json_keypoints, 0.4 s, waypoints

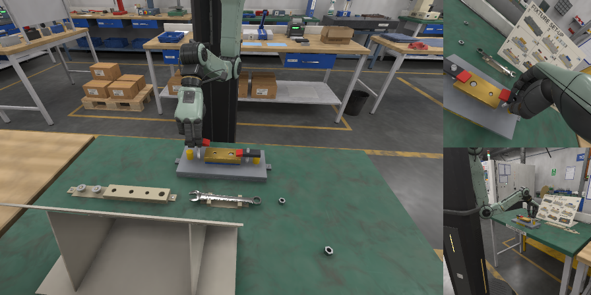R 449 -290 961, 1 0 -100, 88 -48 1, 23, tips 19 33 149, 31 75 150, 8 76 150, -13 51 67. Base. Camera 990 -427 1367, -72 30 -62, 38 92 0
{"arm": {"points": [447.4, -289.9, 1081.1, 429.9, -279.9, 960.9, 467.5, -300.5, 961.4], "thumb": [19.2, 33.2, 148.8], "index": [31.1, 74.5, 150.1], "middle": [8.4, 75.9, 149.6], "ring": [-13.4, 51.1, 67.2]}, "base": [0.0, 0.0, 0.000]}

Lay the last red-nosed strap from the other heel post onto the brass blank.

{"arm": {"points": [449.3, -291.3, 1075.0, 438.2, -284.9, 954.8, 462.8, -298.6, 955.1], "thumb": [21.2, 49.5, 144.4], "index": [29.8, 65.8, 147.4], "middle": [7.6, 69.5, 147.3], "ring": [-13.4, 51.2, 67.1]}}
